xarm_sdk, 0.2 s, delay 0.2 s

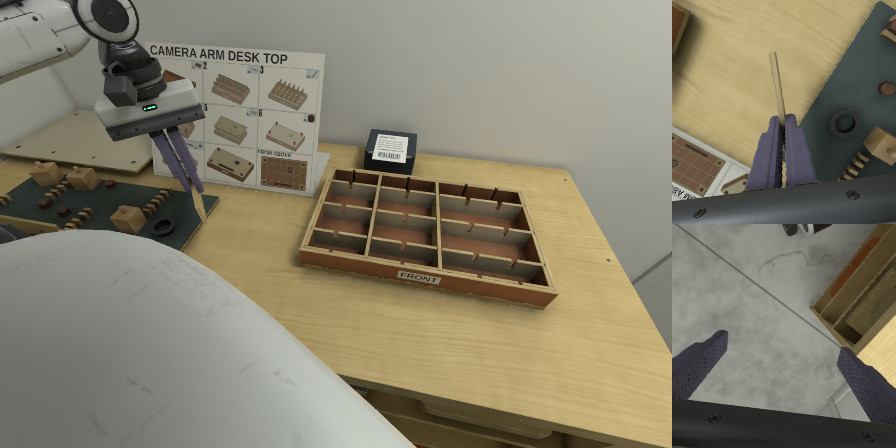R 335 -368 161, 0 0 -100, 53 85 0, 128. L 274 523 123, 3 -7 -100, -92 38 -6, 5. Base. Head 41 46. Camera 131 53 458, 52 46 -72, 66 -75 0
right.set_servo_cartesian([334.7, -367.7, 161.0, 179.9, 0.1, 147.8])
right.set_gripper_position(850)
left.set_servo_cartesian([274.4, 523.2, 123.2, -176.6, -3.2, -112.4])
left.set_gripper_position(33)
base.move(0.0, 0.0, 0.0)
head.move(41.3, 46.0)

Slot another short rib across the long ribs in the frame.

right.set_servo_cartesian([334.7, -367.7, 161.0, 179.8, 0.1, 147.8])
left.set_servo_cartesian([351.2, 422.8, 124.9, -174.2, -3.5, -130.6])
left.set_gripper_position(0)
